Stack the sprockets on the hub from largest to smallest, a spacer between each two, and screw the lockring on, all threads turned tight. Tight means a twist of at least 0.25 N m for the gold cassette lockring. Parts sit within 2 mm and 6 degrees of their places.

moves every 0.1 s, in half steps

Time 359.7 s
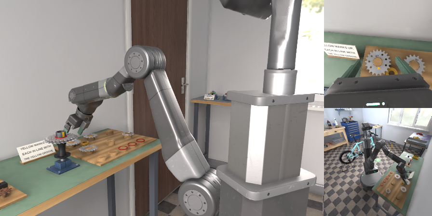C511 R397583510447582521537500593103e489499437

hold
hold
hold
R498510499
R496522499
R494526501
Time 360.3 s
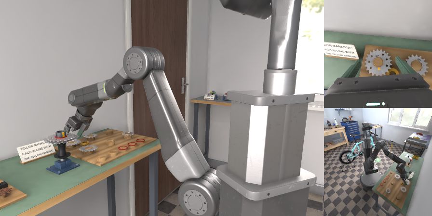C511 R396586510447582521537500593103e488500438

R497522501
R500512500
R501502498
hold
R504498498500500500460
R503496499500500500460
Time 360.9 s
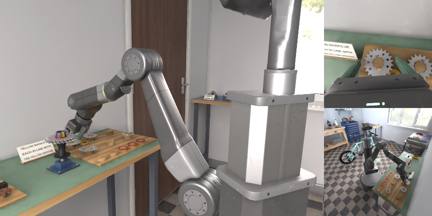C511 R395589510447582521537500593103e486501438

R503496499500500500460
hold
hold
R503498499500500500460
R501498498500500500490
R501498498500500500490
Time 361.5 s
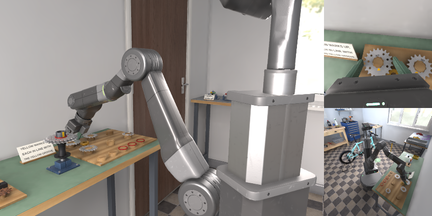C511 R395589510447582521537500593087e486501439

R503498499499500502490
hold
hold
R501498498
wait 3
R501480498
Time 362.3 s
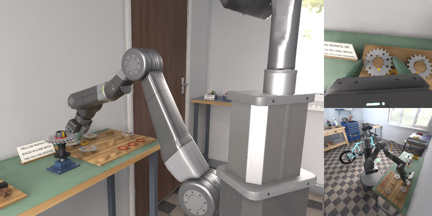C511 R395589510447582521537501593087e486501439

R503462495502500501500
R507444478503502502500
R512438460502504504500
R516432441504508505500
R520432427503510507500
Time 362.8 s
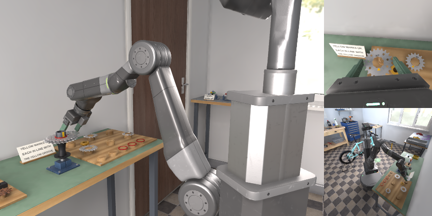C511 R397575502446580524540500592087e495495430

R522430421503510507500
R522432421504510508500
R521440418504512508500
R522448414504512508500
R524462410504512508500
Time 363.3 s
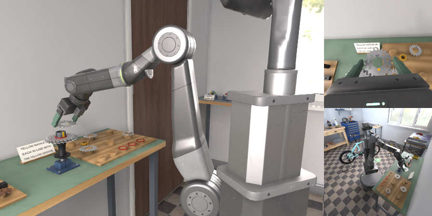C511 R403558479443575534550499587087e513487415

R526476407503514509500
R523490412503512509500
R519502426504510508500
R513514456501508506500
R505520482
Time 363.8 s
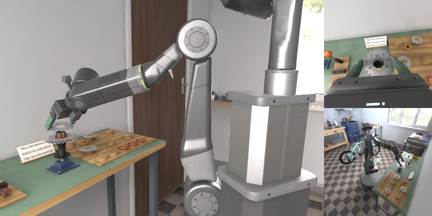C511 R408556458442570542559500581087e525485409

R502514497
hold
hold
hold
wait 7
R501500503
